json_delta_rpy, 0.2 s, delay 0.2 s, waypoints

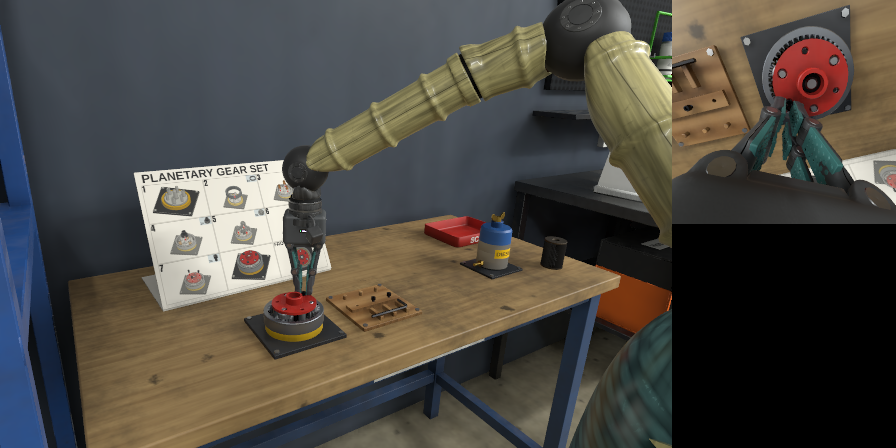R 775 -68 79, 0 1 -100, 57 82 0, 9. Base. Camera 66 376 473, 77 -56 -31, -58 -81 3

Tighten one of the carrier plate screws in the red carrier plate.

{"arm": {"position": {"x": -10.4, "y": -5.5, "z": 1.1}, "rotation": {"roll": -0.6, "pitch": 0.3, "yaw": -28.5}, "grip": 0.00}, "base": {"forward": -0.2, "left": 0.0, "turn_left": 0.0}}
